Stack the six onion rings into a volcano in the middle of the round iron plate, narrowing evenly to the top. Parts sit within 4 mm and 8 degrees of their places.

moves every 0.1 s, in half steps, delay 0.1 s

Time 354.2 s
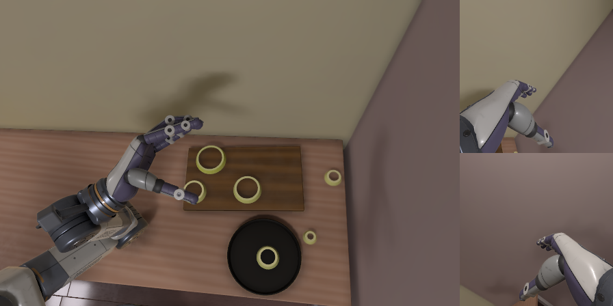C566 R481629158551508586586492449096t515488623i521606624m504606625r487607622l472604602e420706107 L476611296600507497495532405096t515512623i521394624m504394625r487393622l472396602e412698290

hold
R500496500 L500496500
R500486500e500486500 L500486500e500486500
R500472500e497472500 L500474500e499472499
R500460500e500460500 L499460499e500460500
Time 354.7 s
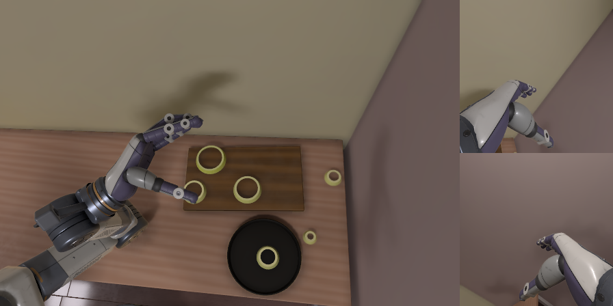C566 R481625158551508586586492449096t515488623i521606624m504606625r487607622l472604602e420703107 L476608297600507497495532405096t515512623i521394624m504394625r487393622l472396602e412694290

R499450499e509452502 L499450499e506450505
R500446500e511450502 L500446500e507446507
R501454501e503454500 L501454501e503454503
R500460500e499458499 L500460500e499460499
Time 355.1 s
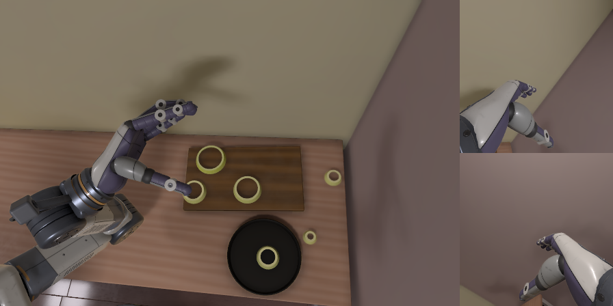C566 R481615158551508586586492449096t515488623i521606624m504606625r487607622l472604602e422692107 L476598296600507497495532405096t515512623i521394624m504394625r487393622l472396602e413684291

R499462499e497460500 L500460500e499462499
R500460500e497460500 L500458500e500460500
R501456501e500456500 L500456500e501456501
R500456500e503456500 L500456500e500456500
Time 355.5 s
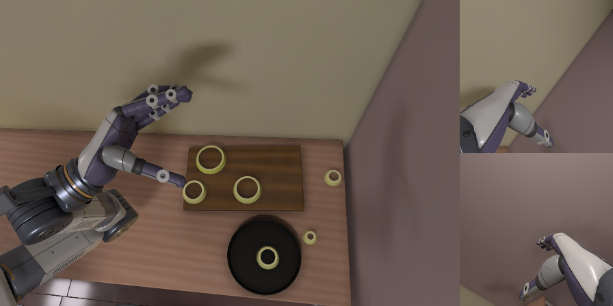C566 R481606158551508586586492449096t515488623i521606624m504606625r487607622l472604602e422683107 L476589296600507497495532405096t515512623i521394624m504394625r487393622l472396602e413675291

R500460500e497460500 L500460500e499460499
R500460500e497460500 L500460500e499460499
R500458500e500458500 L500458500e500458500
R500464500e496462499 L500464500e497464497
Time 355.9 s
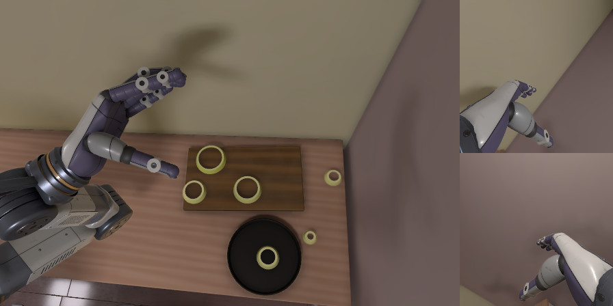C566 R481598158551508586586492449096t515488623i521606624m504606625r487607622l472604602e422677107 L476581296600507497495532405096t515512623i521394624m504394625r487393622l472396602e413668291

R500476500e486472498 L500476500e490476491
hold
hold
hold
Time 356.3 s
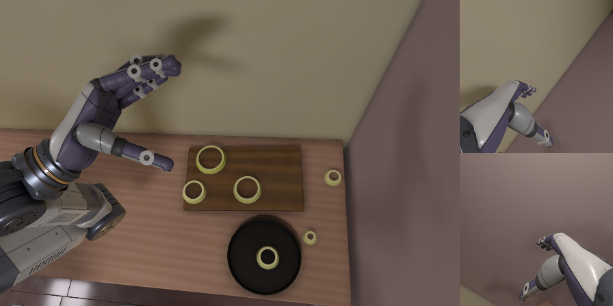C566 R481594158551508586586492449096t515488623i521606624m504606625r487607622l472604602e420671107 L475577296600507497495532405096t515512623i521394624m504394625r487393622l472396602e411663290

hold
hold
hold
Li499500500m500507500r500502500
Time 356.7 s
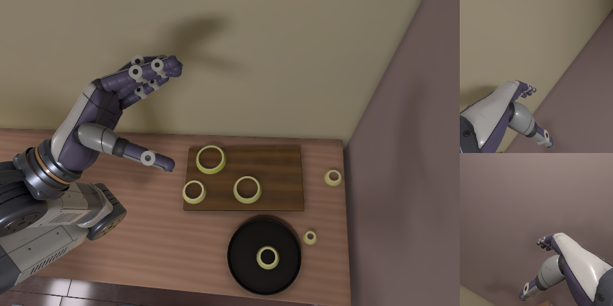C566 R481594158551508586586492449096t515488623i521606624m504606625r487607622l472604602e420671107 L476577296600507497495532405096t515512623i521394624m504394625r487393622l472396602e412663290

Li497500500m500533494r500520501l501508504
Li495500500m501555473r501551487l503537506
Li495500500m502550457r502562457l507561486
Lm502526462r502540448l506552460
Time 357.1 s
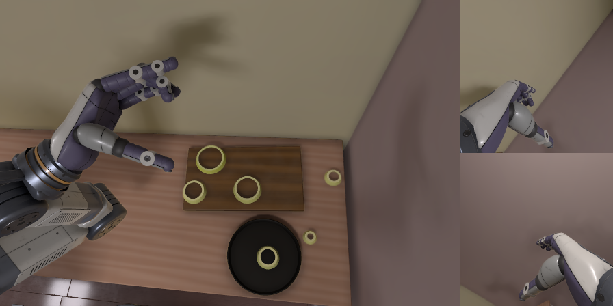C566 R481594158551508586586492449096t515488623i521606624m504606625r487607622l472604602e420671107 L476577296600507497495532405075t515512623i516395624m505449599r488447605l475437607e412663290

Lm501507479r502514464l504525456
Lm500502492r501501488l500503471
Lm500501495r500500498l500500492
Lm500500496r500499496l500499496
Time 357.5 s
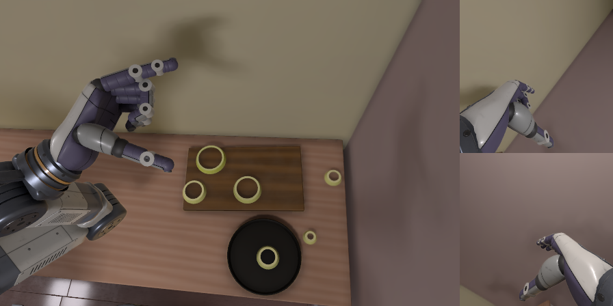C566 R481594158551508586586492449096t515488623i521606624m504606625r487607622l472604602e420671107 L476577296600507497495532405072t515512623i515395624m506457577r490460570l478461561e412663290

hold
Lr500500498l500500498 B500500491
Lr500500499 B500500475
B500500458
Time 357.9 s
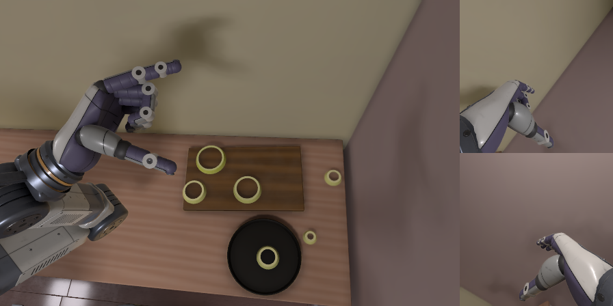C566 R480594155554508584584492447096t515488623i521606624m504606625r487607622l472604602e417671105 L479577293600507493492532406072t515512623i515395624m506456574r490460567l478461560e415663288

R501500496 B500500450
B500500452
B500500464
B500500482
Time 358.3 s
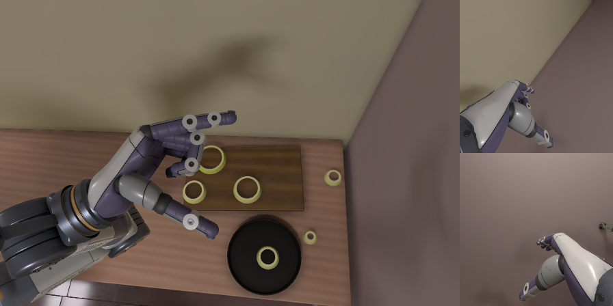C566 R475594137565508576576492436096t515488623i521606624m504606625r487607622l472604602e406671098 L493576274598507480479532408072t515512623i515395624m506456574r490460566l478461560e429663279

hold
hold
hold
hold
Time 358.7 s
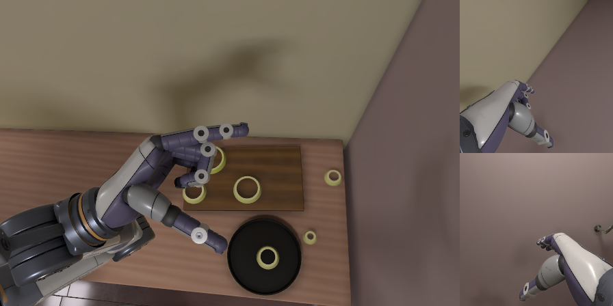C566 R475594137565508575576492435096t515488623i521606624m504606625r487607622l472604602e406671097 L494577274598507479478532408072t515512623i515395624m506456574r490460566l478461560e430663279

hold
hold
hold
hold
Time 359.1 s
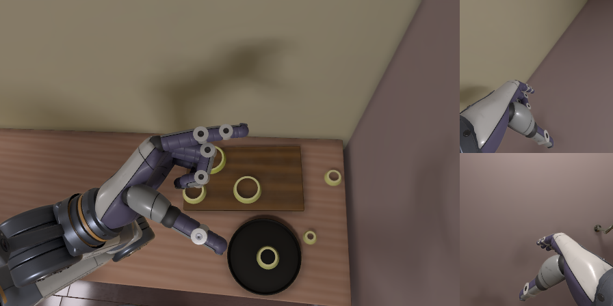C566 R475594137565508575576492435096t515488623i521606624m504606625r487607622l472604602e406671097 L494577274598507479478532408072t515512623i515395624m506456574r490460566l478461560e430663279

hold
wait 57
L510526513502502508500t500489502i500516502
L520554529505506519500
L525572539507508528500t500486501i500507501
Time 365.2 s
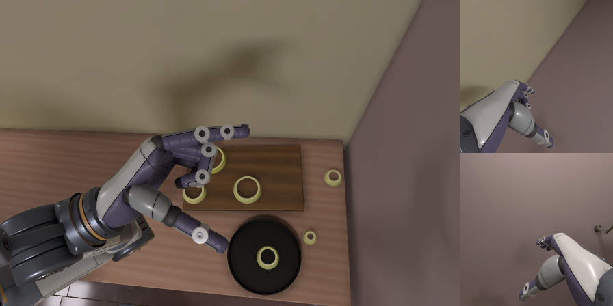C566 R475594137565508575576492435096t515488623i521606624m504606625r487607622l472604602e406671097 L495580276597511478476532408061t515506625i515404626m506456574r490460566l478461559e426665279

L526578542508510533500i500503500
L524576538510510534500t500499500i500504500m500500499r500500499l501500499e455502527
L520572533509510536500t500499500i500503500m501500500r499500500l501500500e462494531
L514570530509510536500t500498500i500501500m500501500r500500499e468490529
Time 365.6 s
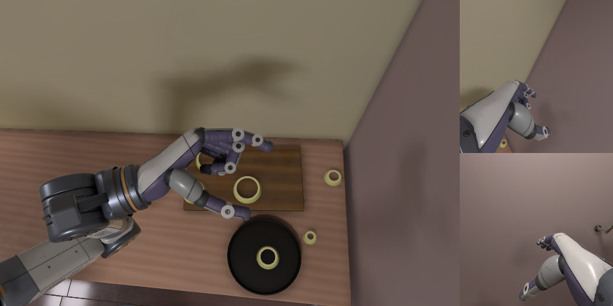C566 R475594137565508575576492435096t515488623i521606624m504606625r487607622l472604602e406671097 L500595283591532473464531412049t515497625i515410626m506456574r490460566l479461559e419666282

L511568528509510536500t500494500i500502500m500500497r500500497l500499498
L508570529509510536500t500502500i500499500m499500500r501500500l500500501
L506570525509510536500t500498500i500505500m500500499r500500499l500500499
L501572522509510536500t500503500i500499500m500500502r500500502l500500501
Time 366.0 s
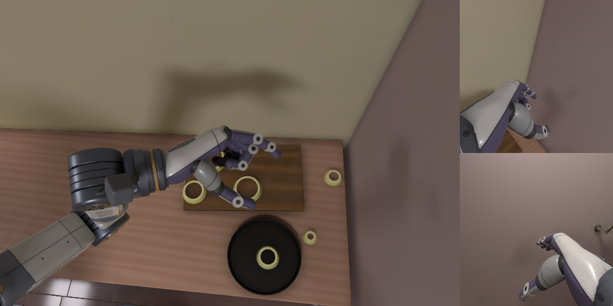C566 R475594137565508575576492435096t515488623i521606624m504606625r487607622l472604602e406671097 L502613290575559469448523418047t515496625i515412626m506457573r490460565l479461559e411664289

L495572520510510537500t500497500i500503500m501500500r499500500
L490574517510510537500t500500499i500497499m500500501r500500501
L486576515509510536500m500500501
L482582515509510536500i500497500
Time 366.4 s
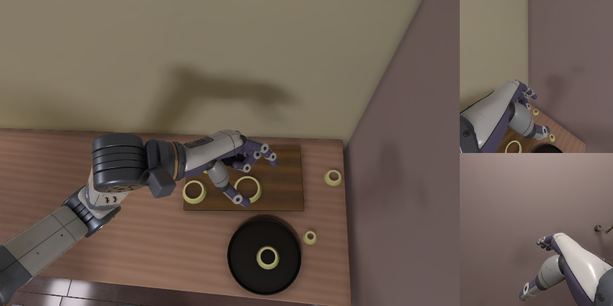C566 R475594137565508575576492435096t515488623i521606624m504606625r487607622l472604602e406671097 L500630294554578469437513424045t515494625i515413625m506457574r490460565l478461559e406662293

L477586514509510536500e466496514
L476578509507508530500e466498510
L479564508505506522500
L485538505503504511500
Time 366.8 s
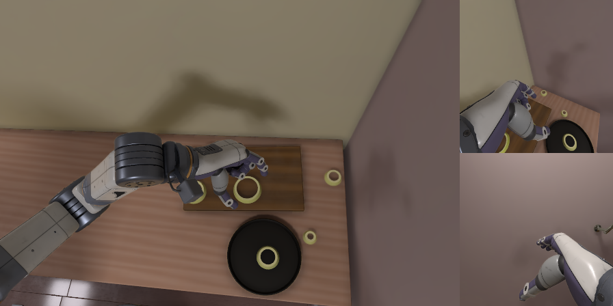C566 R475593137565508575576492435096t515488623i521606624m504606625r487607622l472604602e406671097 L494648296532590471430502428047t515495624i515411625m506457574r490460566l479461559e400662294

L494516501
hold
hold
hold
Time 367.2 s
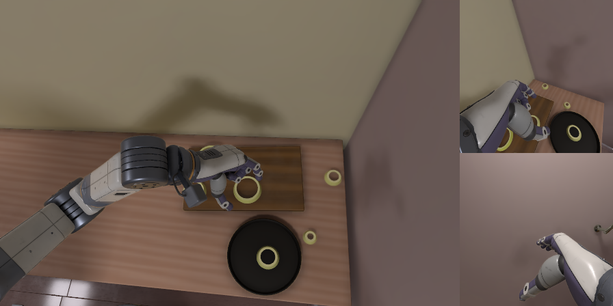C566 R475594137565508575576492435096t515488623i521606624m504606625r487607622l472604602e406671097 L493651297529591471429500429047t515495624i515411626m506457574r490460566l479461559e398663294

L505524489
L510548476
L514568466
L514574462
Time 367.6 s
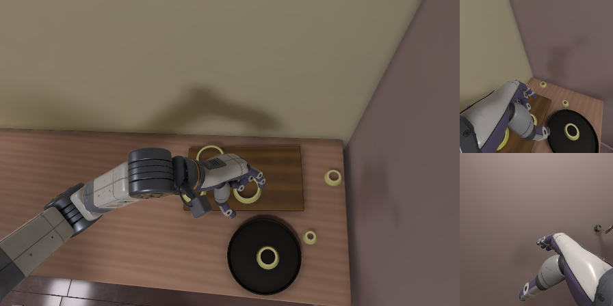C566 R475594137565508575576492435096t515488623i521606624m504606625r487607622l472604602e406671097 L494660292529591471429500429047t515495624i515411626m506457574r490460566l479461559e396666290

L515580457
L516582458
L516582458e484524469
L516582458
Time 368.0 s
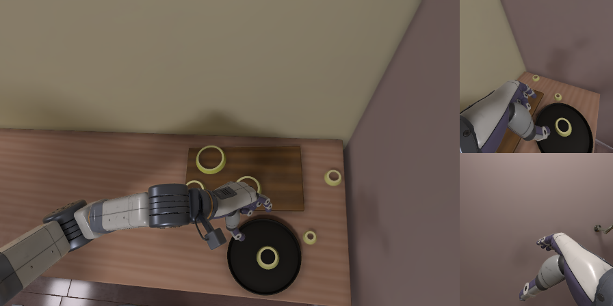C566 R475594137565508575576492435096t515488623i521606624m504606625r487607622l472604602e406671097 L498678283529591471429500429047t515495624i515411626m506457574r490460566l479461559e392673283

L515582460
L515578460
L512566465
L510552473
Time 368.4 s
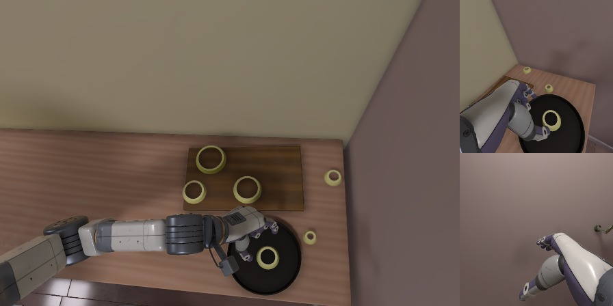C566 R475594137565508575576492435096t515488623i521606624m504606625r487607622l472604602e406671097 L501694275529591471429500429047t515495624i515411626m506457574r490460566l479461559e390678275

L506532483
L502514492
hold
hold
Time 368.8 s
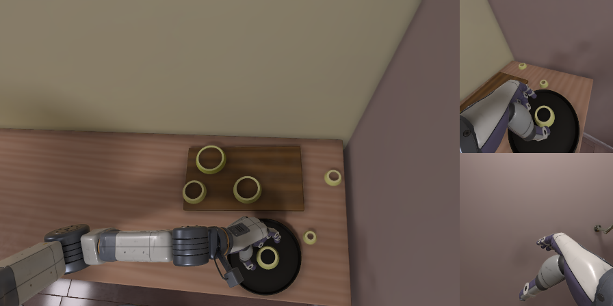C566 R475593137565508575576492435096t515488623i521606624m504606625r487607622l472604602e406671097 L502698273529591471429500429047t515495624i515411626m506457574r490460566l479461559e390679273

L505522496t500495500i500504500
L510544492
L510548492i500504500
L504538498t500495500i500504500m500500499e498504496
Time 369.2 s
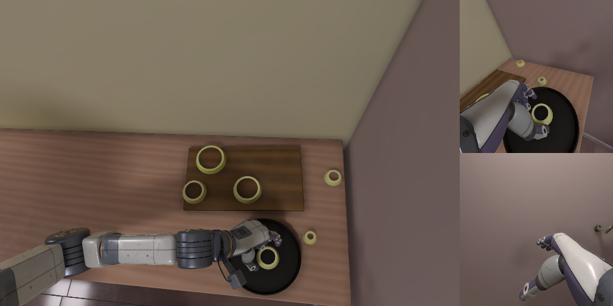C566 R475594137565508575576492435096t515488623i521606624m504606625r487607622l472604602e406671097 L503705271529591471429500429040t515491624i515415626m506457574r490460566l479461559e390680270

L500522500t500499500i500500499m500499500e497500501
L500510500t500501500i500501500m500500501
Li500499500m500500501
L500502500
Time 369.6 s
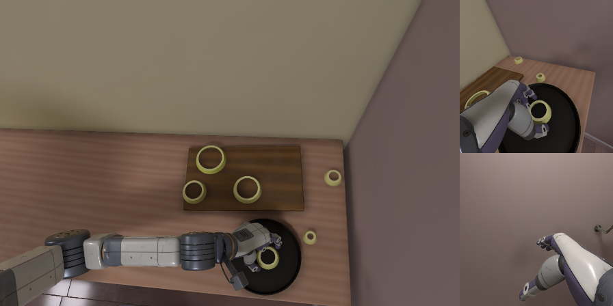C566 R475593137565508575576492435096t515488623i521606624m504606625r487607622l472604602e406671097 L503708271529591471429500429039t515490624i515416625m506456575r490460566l479461559e390680270

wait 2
Lt500495500i500505500
hold
L498498499t500495500i500505500
Lt500496500i500505500
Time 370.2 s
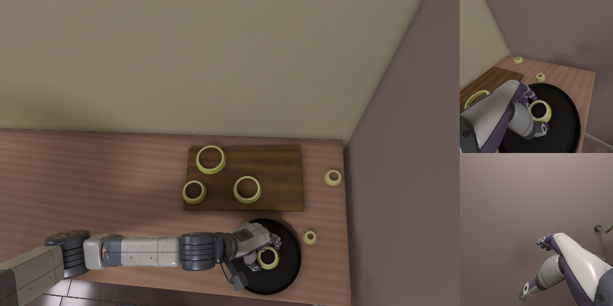C566 R475594137565508575576492435096t515488623i521606624m504606625r487607622l472604602e406671097 L503708271529591471429500429033t515486624i515421625m506456575r490460566l479461559e389681270

Lt500497500i500505500
Lt500501500i500501500
Lt500496500i500504500m500500498r500500499l500500499
Lt500494500m500500497r500500497l501500497
Lt500493499i500506499m500500497
Lt500493499i501506499m500500497r500500497l501500497
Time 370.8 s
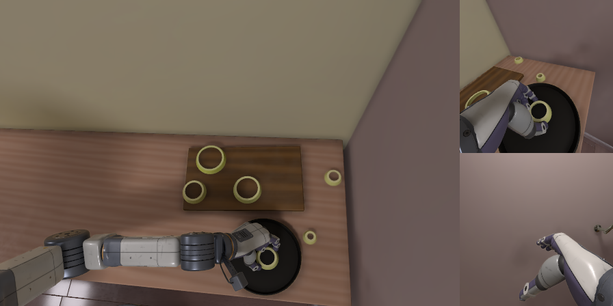C566 R475594137565508575576492435096t515488623i521606624m504606625r487607622l472604602e406671097 L503708271529591471429500429030t515485624i515423626m506456573r490460564l479461558e389681270

Li501507499m500500497r500500497
Lm500500497l500499498
Lm500500497r500499498
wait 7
L500498500
L500486500
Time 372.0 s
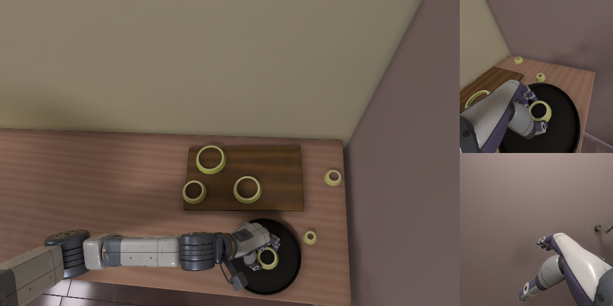C566 R475594137565508575576492435096t515488623i521606624m504606625r487607622l472604602e406671097 L503708271529591471429500429029t515484624i515424625m506456567r491459560l479460554e389681270

L497472501
L485460505500498500500
L468456511500496500500
L439470519500494500500
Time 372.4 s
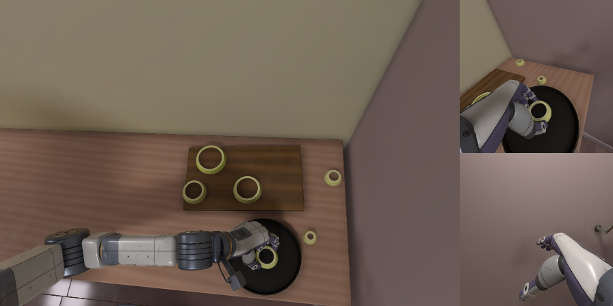C566 R475594137565508575576492435096t515488623i521606624m504606625r487607622l472604602e406671097 L501702272530591471430500429029t515484624i515424625m506456567r491459560l479460554e388680272

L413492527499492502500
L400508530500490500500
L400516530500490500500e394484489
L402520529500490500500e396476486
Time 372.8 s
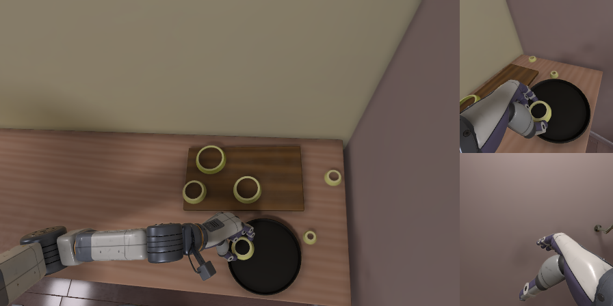C566 R475593137565508575576492435096t515488623i521606624m504606625r487607622l472604602e406671097 L483700278532591473435500424029t515484624i515424625m506456567r491459560l479460554e368678270

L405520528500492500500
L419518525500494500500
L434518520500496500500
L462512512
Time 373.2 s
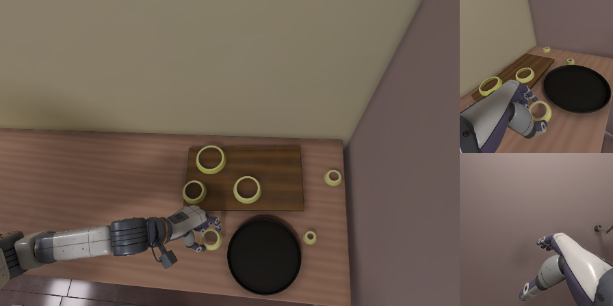C566 R475593137565508575576492435096t515488623i521606624m504606625r487607622l472604602e406671097 L464704283533591475439500421029t515484624i515424625m506456567r491459560l479460554e349672266

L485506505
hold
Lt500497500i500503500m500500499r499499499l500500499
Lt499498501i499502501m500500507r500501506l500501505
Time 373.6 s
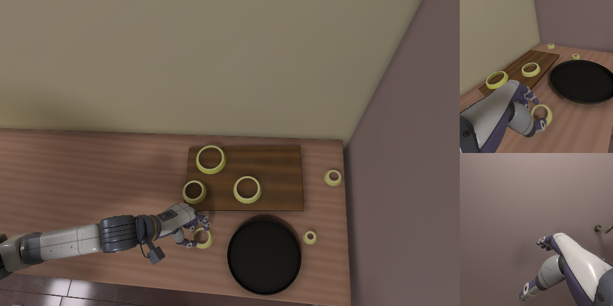C566 R475594137565508575576492435096t515488623i521606624m504606625r487607622l472604602e406671097 L461706285533591475439500420020t515478623i516430625m506456567r490459560l479460554e347671265

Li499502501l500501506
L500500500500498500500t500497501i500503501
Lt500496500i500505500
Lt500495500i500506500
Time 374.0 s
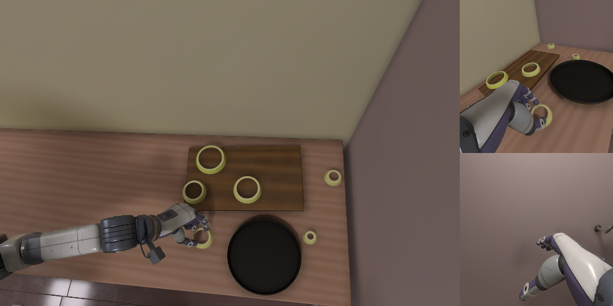C566 R475594137565508575576492435096t515488623i521606624m504606625r487607622l472604602e406671097 L460706285533591475440500420016t515475625i515433626m506456574r491460566l479461560e347671265

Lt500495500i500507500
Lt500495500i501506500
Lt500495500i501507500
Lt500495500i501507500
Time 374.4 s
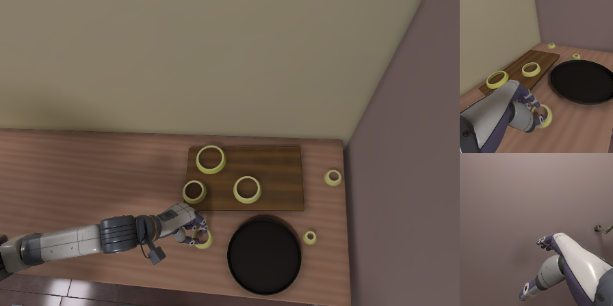C566 R475594137565508575576492435096t515488623i521606624m504606625r487607622l472604602e406671097 L461706284533591475440500420006t515469625i516441626m506456574r491460566l479461560e347671265

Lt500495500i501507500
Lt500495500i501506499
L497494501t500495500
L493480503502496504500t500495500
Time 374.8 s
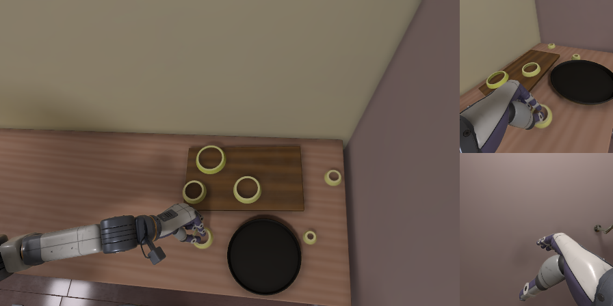C566 R475594137565508575576492435096t515488623i521606624m504606625r487607622l472604602e406671097 L461706284533591475440500420000t515463625i517450625m506456574r491460566l479461560e347671265

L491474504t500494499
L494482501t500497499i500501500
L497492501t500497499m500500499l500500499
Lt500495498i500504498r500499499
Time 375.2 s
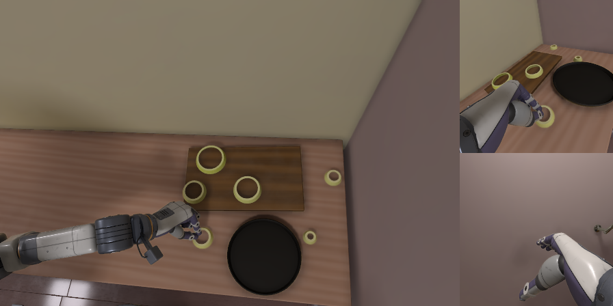C566 R475594137565508575576492435096t515488623i521606624m504606625r487607622l472604602e406671097 L459701285532592477442500419000t515461625i517449625m506456574r491460566l479461560e347671266

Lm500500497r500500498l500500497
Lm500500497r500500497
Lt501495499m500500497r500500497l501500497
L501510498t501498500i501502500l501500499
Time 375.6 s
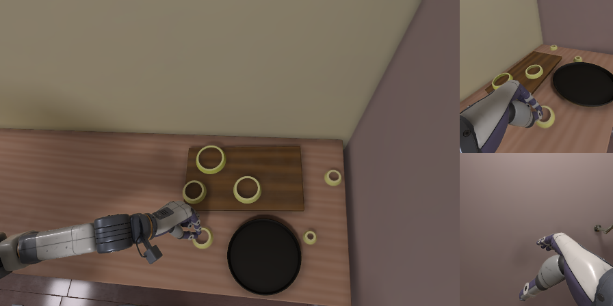C566 R475594137565508575576492435096t515488623i521606624m504606625r487607622l472604602e406671097 L459701285532592477441500419000t515460624i517449625m506456571r491460563l478461557e347671266

L506530494t500510501i499489502m500500501r499500501l500500501e504504498
L509542494t500524501i499479502m500500503e503498507
L507540497t500528500i498471500m500500504r500500502l500500503e500494512
L503530499i499476499r500500502e499496506
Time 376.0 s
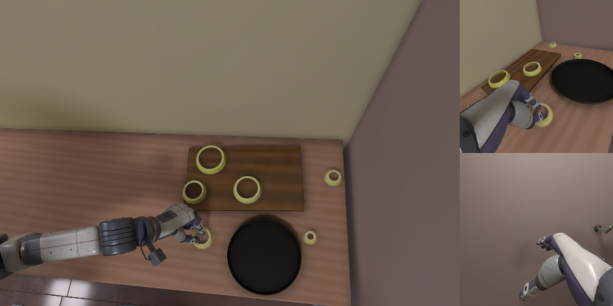C566 R475593137565508575576492435096t515488623i521606624m504606625r487607622l472604602e406671097 L460707284532592477441500419015t515476626i516436628m506456572r490460563l478461557e347670267

L497524501t500510499i499480498r500500502
L500516500i499488497
Li500497499
Li500501500
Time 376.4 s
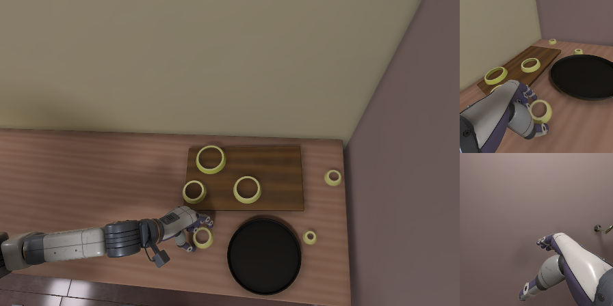C566 R475594137565508575576492435096t515488623i521606624m504606625r487607622l472604602e406671097 L460711284532592477441500419041t515490625i515413625m506456574r490460566l479461559e347670267

L500500500i500503501
hold
Lt500496500i500505500
Lt500496500
Li500505500
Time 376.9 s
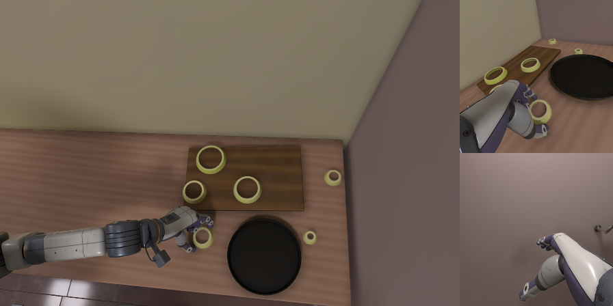C566 R475594137565508575576492435096t515488623i521606624m504606625r487607622l472604602e406671097 L460711284532592477441500419037t515489625i515418625m506456574r490460566l479461559e347670267

Lt500497500i500505500
Lt500497500i500505500
Lt500496500i500505500
Lt500499500i500502500
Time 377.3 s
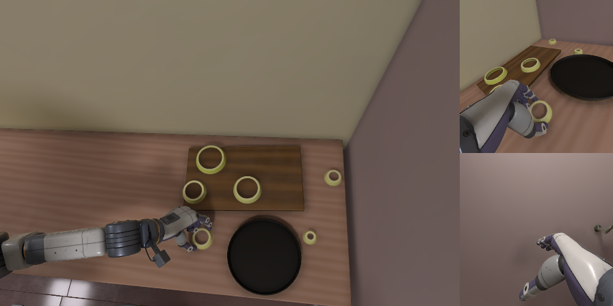C566 R475594137565508575576492435096t515488623i521606624m504606625r487607622l472604602e406671097 L460711284532592477441500419032t515486625i515424625m506456574r490460565l479461559e347670267

Lt500495499i500505499m500500498r500500499l500500499
Lm500500497r500500497l500500497
Lt500493499i501506499m500500497
Lm500500497r500500497l501499497
Lm500500497r500500497
L500498500m500500497l500499498
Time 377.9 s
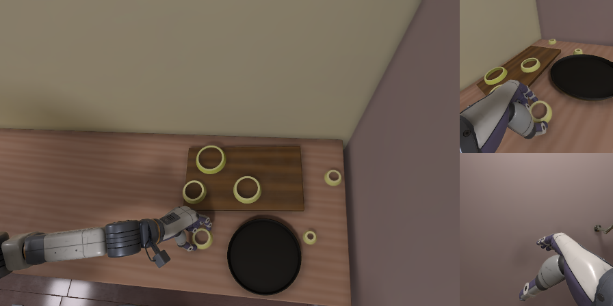C566 R475594137565508575576492435096t515488623i521606624m504606625r487607622l472604602e406671097 L460711284532592477441500419030t515485624i515424625m506456569r490460561l479460555e347670267

L500490500
L500484500500498500500m500500498r500499499l500500499
L500478500500494500500
L498480499500494500500
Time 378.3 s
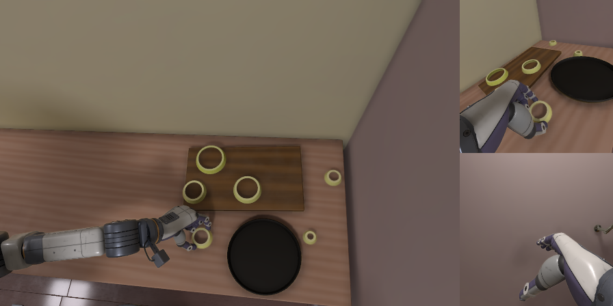C566 R475594137565508575576492435096t515488623i521606624m504606625r487607622l472604602e406671097 L460708284532592477442500418030t515485624i515424625m506456567r490460560l478460554e347670267

L500486500500496500500
L500494500
hold
L500500500
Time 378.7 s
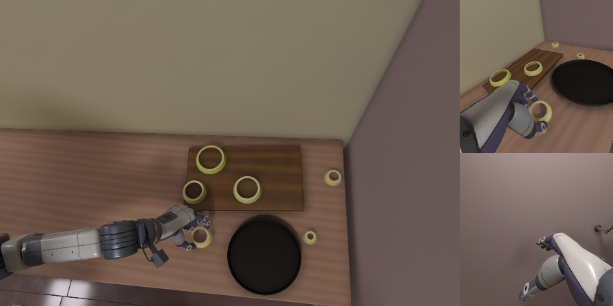C566 R475594137565508575576492435096t515488623i521606624m504606625r487607622l472604602e406671097 L460706284533592478445500417030t515485624i515424625m506456567r490459560l478460554e348671266

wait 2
L501514503
L502528504
L502526504
L502516501
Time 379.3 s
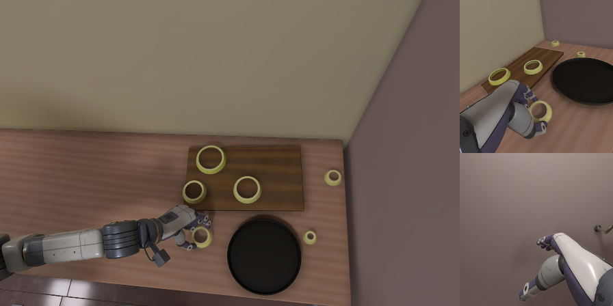C566 R475594137565508575576492435096t515488623i521606624m504606625r487607622l472604602e406671097 L461709285533592478444500417030t515485624i515424625m506456567r490459560l478460554e348672265

L500508500
hold
hold
Lt501497500i500503500
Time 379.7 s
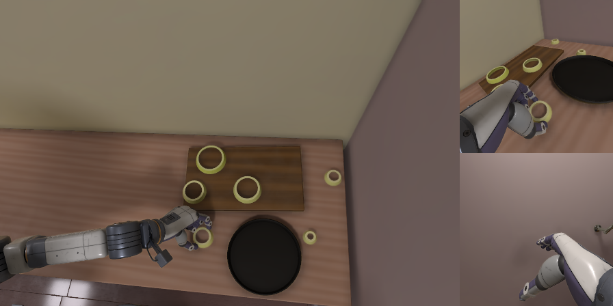C566 R475593137565508575576492435096t515488623i521606624m504606625r487607622l472604602e406671097 L461711285533592478444500417030t515485624i515424625m506456567r490459560l478460554e348672265

Lt500501500i500501500
Lt500502500i500498500
Lt499504500i500496500
Lt500510500i500488500m500500502r500500502l500500501
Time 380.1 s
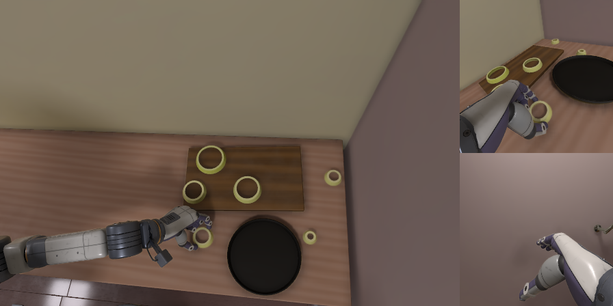C566 R475594137565508575576492435096t515488623i521606624m504606625r487607622l472604602e406671097 L461711285533592478445500417033t515487624i515422625m506456567r490459560l478460554e348672265

Lt500517500i500485500m500500505r500500504l501501503
Lt500517499m500500506r500501504l501501504
Lt500506500l501501503
Lt500498500m500500503r500500502l500500502
